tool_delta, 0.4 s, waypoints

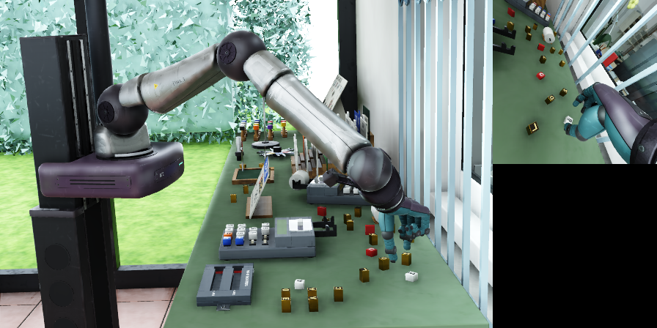R 276 439 1210, 8 99 11, 65 -13 75, 25, tips 15 19 124, 15 74 125, 6 44 74, -10 40 66, -21 39 60. Base. Camera 501, -1 21 98, 100 5 0

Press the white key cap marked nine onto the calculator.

R479504521498498506500t500500500i500500500m500500500r500500501l500500500 B499500500
